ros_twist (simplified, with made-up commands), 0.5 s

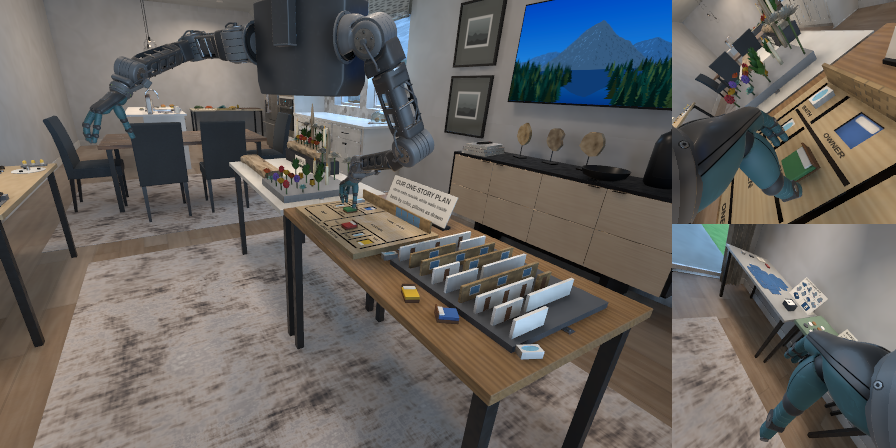R 391 -471 1207, 0 0 -100, 100 -1 0, 96, tips 15 -12 123, 21 106 124, 4 106 125, -13 107 122. L -318 -6 884, 3 -2 -100, 52 86 0, 67, tips 15 -6 125, 24 -87 126, 6 -88 125, -10 -40 66. Base. Camera 970 706 1366, -79 -48 -37, -52 85 2

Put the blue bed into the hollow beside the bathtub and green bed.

right_twist: {linear: {x: 0.000, y: 0.000, z: 0.000}, angular: {x: 0.00, y: 0.00, z: 0.00}}
right_gripper: {position: 0.096}
right_thumb: {thumb_x: 0.000, thumb_y: 0.000, thumb_z: 0.000}
right_index: {index_x: 0.000, index_y: 0.000, index_z: 0.000}
right_middle: {middle_x: 0.000, middle_y: 0.000, middle_z: 0.000}
right_ring: {ring_x: 0.000, ring_y: 0.000, ring_z: 0.000}
left_twist: {linear: {x: 0.164, y: 0.030, z: 0.103}, angular: {x: 0.00, y: 0.00, z: 0.15}}
left_gripper: {position: 0.067}
left_thumb: {thumb_x: 0.000, thumb_y: 0.000, thumb_z: 0.000}
left_index: {index_x: 0.000, index_y: 0.000, index_z: 0.000}
left_middle: {middle_x: 0.000, middle_y: 0.000, middle_z: 0.000}
left_ring: {ring_x: 0.000, ring_y: 0.000, ring_z: 0.000}
cmd_vel: {linear: {x: 0.000, y: 0.000}, angular: {z: 0.000}}
